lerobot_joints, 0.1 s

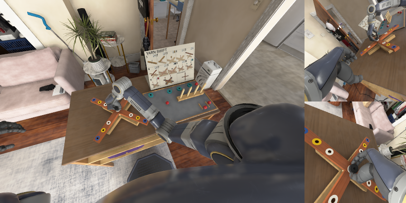R joints -25 36 -8 78 16 -85 -20, 489 88 104, -7 -9 -99, 57 81 -11, 26, tips 15 26 124, 24 66 126, 7 67 125, -10 42 56, -22 42 51. L joints 97 64 -63 73 117 -94 -75, 382 473 244, 26 -31 -91, -58 70 -41, 56, tips 15 -11 125, 21 -82 126, 4 -82 125, -13 -83 122, -27 -84 109. Torso joints 673. Base. Head -19 56. Camera 100 -20 670, 53 -18 -83, -32 -95 0
{"right_j1.pos": -25.0, "right_j2.pos": 35.7, "right_j3.pos": -7.7, "right_j4.pos": 78.0, "right_j5.pos": 16.1, "right_j6.pos": -84.5, "right_j7.pos": -19.7, "right_grip.pos": 27, "right_thumb_x.pos": 14.6, "right_thumb_y.pos": 25.7, "right_thumb_z.pos": 124.1, "right_index_x.pos": 23.8, "right_index_y.pos": 65.6, "right_index_z.pos": 125.7, "right_middle_x.pos": 6.6, "right_middle_y.pos": 66.8, "right_middle_z.pos": 125.1, "right_ring_x.pos": -10.3, "right_ring_y.pos": 42.2, "right_ring_z.pos": 55.9, "right_little_x.pos": -21.9, "right_little_y.pos": 41.7, "right_little_z.pos": 50.6, "left_j1.pos": 97.4, "left_j2.pos": 63.6, "left_j3.pos": -62.8, "left_j4.pos": 72.8, "left_j5.pos": 116.7, "left_j6.pos": -93.7, "left_j7.pos": -75.2, "left_grip.pos": 59, "left_thumb_x.pos": 15.0, "left_thumb_y.pos": -11.0, "left_thumb_z.pos": 124.7, "left_index_x.pos": 21.1, "left_index_y.pos": -82.4, "left_index_z.pos": 125.7, "left_middle_x.pos": 4.2, "left_middle_y.pos": -82.1, "left_middle_z.pos": 125.2, "left_ring_x.pos": -12.6, "left_ring_y.pos": -82.8, "left_ring_z.pos": 121.8, "left_little_x.pos": -27.1, "left_little_y.pos": -84.3, "left_little_z.pos": 109.0, "t1.pos": 673.1, "forward.pos": 0.0, "left.pos": 0.0, "turn_left.pos": 0.0, "pan.pos": -18.8, "tilt.pos": 55.9}

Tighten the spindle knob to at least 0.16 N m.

{"right_j1.pos": -30.8, "right_j2.pos": 33.6, "right_j3.pos": -7.5, "right_j4.pos": 81.3, "right_j5.pos": -1.5, "right_j6.pos": -84.9, "right_j7.pos": 11.1, "right_grip.pos": 11, "right_thumb_x.pos": 16.6, "right_thumb_y.pos": 41.6, "right_thumb_z.pos": 120.1, "right_index_x.pos": 22.1, "right_index_y.pos": 55.1, "right_index_z.pos": 122.9, "right_middle_x.pos": 6.3, "right_middle_y.pos": 58.8, "right_middle_z.pos": 122.4, "right_ring_x.pos": -10.5, "right_ring_y.pos": 42.5, "right_ring_z.pos": 55.8, "right_little_x.pos": -21.2, "right_little_y.pos": 40.9, "right_little_z.pos": 51.1, "left_j1.pos": 97.5, "left_j2.pos": 63.5, "left_j3.pos": -62.8, "left_j4.pos": 72.9, "left_j5.pos": 116.7, "left_j6.pos": -93.7, "left_j7.pos": -75.2, "left_grip.pos": 59, "left_thumb_x.pos": 14.9, "left_thumb_y.pos": -11.1, "left_thumb_z.pos": 124.7, "left_index_x.pos": 21.1, "left_index_y.pos": -82.7, "left_index_z.pos": 125.6, "left_middle_x.pos": 4.3, "left_middle_y.pos": -82.1, "left_middle_z.pos": 125.2, "left_ring_x.pos": -12.6, "left_ring_y.pos": -83.0, "left_ring_z.pos": 121.8, "left_little_x.pos": -27.0, "left_little_y.pos": -84.5, "left_little_z.pos": 109.0, "t1.pos": 673.2, "forward.pos": 0.0, "left.pos": 0.0, "turn_left.pos": 0.0, "pan.pos": -18.7, "tilt.pos": 55.8}
